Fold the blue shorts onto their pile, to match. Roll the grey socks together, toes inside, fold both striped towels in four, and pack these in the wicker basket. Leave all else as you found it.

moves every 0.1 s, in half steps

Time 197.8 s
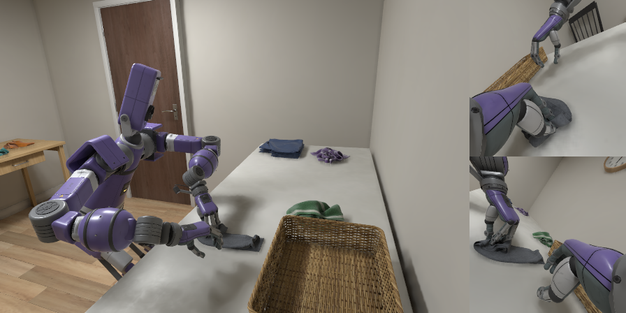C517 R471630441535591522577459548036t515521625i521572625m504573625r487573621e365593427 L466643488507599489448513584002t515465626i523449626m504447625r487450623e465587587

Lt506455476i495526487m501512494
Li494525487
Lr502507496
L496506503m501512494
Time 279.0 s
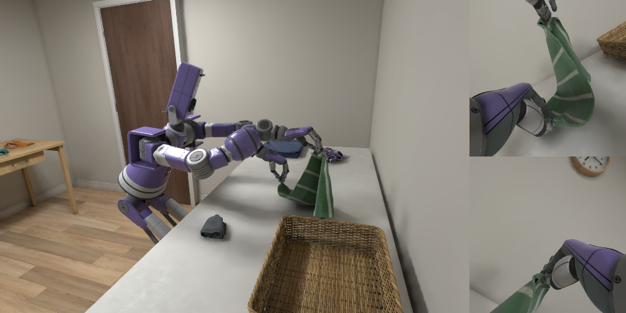C517 R574573514563573474567432472000t516544624i523555627m506544622r487547621e461584513 L545617552518598495402518511000t518458623i523445627m502450624r487452622e508577632

R450456505504496513500 L509434561492506499500
R448460505506498513500 L509436561492508499500e508472580
R446464506507498515500 L507436564492508499500e504472579
R443470508505496515500e477472476 L507434564492508499500e500474577
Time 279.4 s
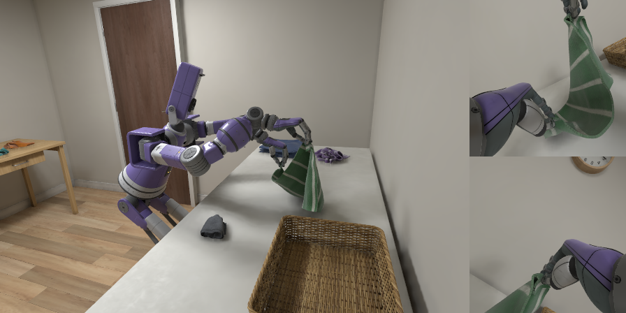C517 R563566515556580478574440471000t516544624i523555627m506544622r487547621e457579508 L547604565518598488403520515000t518458623i523445627m502450624r487452622e509572648

R441476509505496515500e475476474 L505436564492506501500e493478574
R439484509507496515500 L504436566492506499500
R439492511509496515500 L503440564492508499500
R437496511509496515500 L503438564492510499500
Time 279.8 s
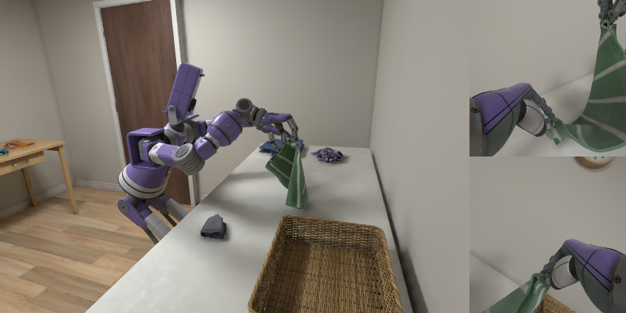C517 R550563517548586484581449471000t516544624i523555627m506544622r487547621e452576503 L548591578518597481404521519000t518458623i523445627m502450623r487452622e508568664

R433498512511496514500 L502438567492512501500
R431498512511496514500 L498440567494512501500
R429498513511496514500 L496440568494512499500e475486565
R428500515511496516500 L494442568494510499500e471486566
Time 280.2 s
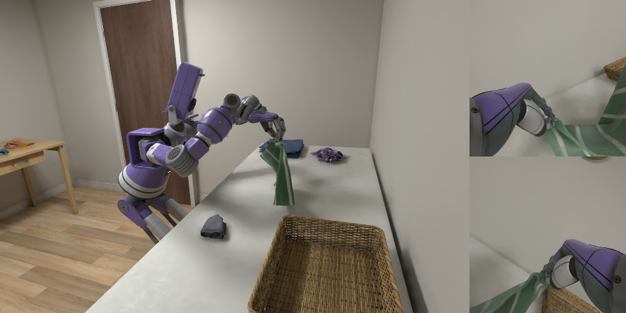C517 R535563520541591491586459470000t516544624i523555627m506544622r487547621e446575498 L547578592516595475406523526000t518458623i523445627m502451623r487452622e504566678

R426498517511494516500e470490479 L492444569492510499500
R424500518511494516500 L492444569492510501500
R428496515510496512500 L491446565494510499500
R437500513508498513500 L492458554496510501500
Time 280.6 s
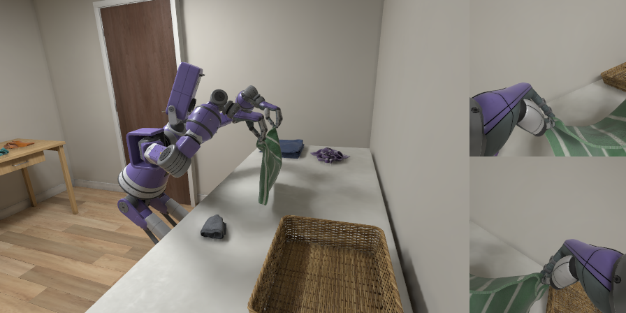C517 R520563524532595499590469470000t516544624i523555627m506544622r487547621e440574494 L545567605515594469408525531000t518458623i523445627m502451623r487452622e498565690

R451500511508498511500 L493468542496508501500
R467498508505498507500 L497478529496504501500
R485500505 L499488514
R494500501
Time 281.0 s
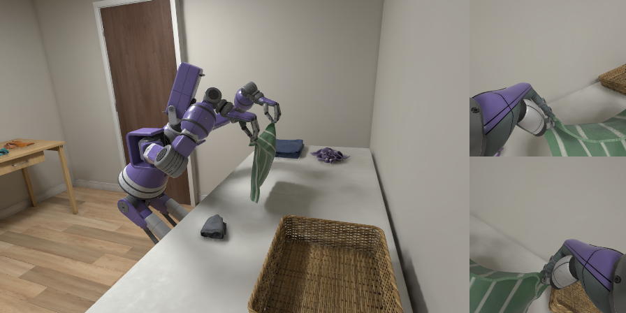C517 R513563526528596502592474470000t516544624i523555627m506544622r487547621e437573493 L545563610513593466409525533000t518458623i523445627m502451623r487452622e495565695

L500500500
hold
hold
hold
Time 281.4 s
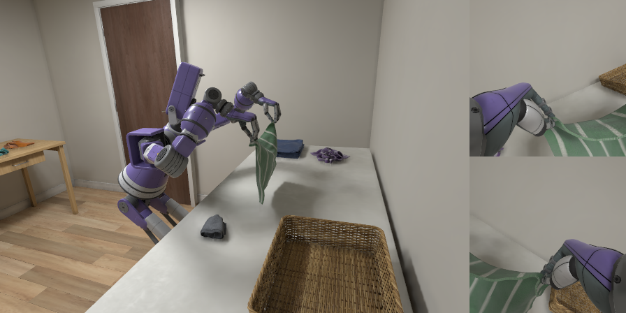C517 R513563526528596502592474470000t516544624i523555627m506544622r487547621e437573493 L545563610513593466409525533000t518458623i523445627m502451623r487452622e495565695

hold
hold
hold
hold
